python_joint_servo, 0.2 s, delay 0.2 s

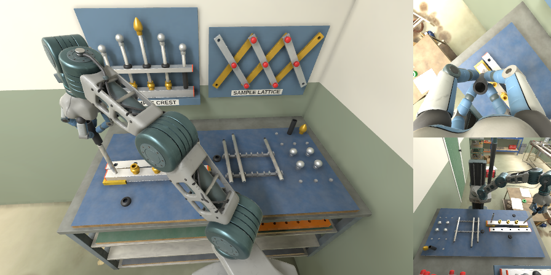R joints -28 -29 32 40 15 89 127, 503 498 298, 18 28 -94, 11 -96 -26, 22, tips 0 -22 155, 18 0 155, 0 20 155, -22 0 155. Torso joints 586. Base. Head -4 43. Camera 23 159 683, 73 -5 -68, -6 -100 0
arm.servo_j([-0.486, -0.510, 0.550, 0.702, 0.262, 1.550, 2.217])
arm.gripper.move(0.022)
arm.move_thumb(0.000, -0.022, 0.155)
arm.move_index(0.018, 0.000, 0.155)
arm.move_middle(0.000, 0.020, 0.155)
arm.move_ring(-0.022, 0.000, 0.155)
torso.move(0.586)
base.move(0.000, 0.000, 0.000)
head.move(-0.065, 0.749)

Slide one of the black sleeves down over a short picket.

arm.servo_j([-0.398, -0.634, 0.570, 0.722, 0.297, 1.505, 2.217])
arm.gripper.move(0.008)
arm.move_thumb(0.000, -0.020, 0.154)
arm.move_index(0.012, 0.000, 0.151)
arm.move_middle(0.000, 0.013, 0.152)
arm.move_ring(-0.013, 0.000, 0.152)
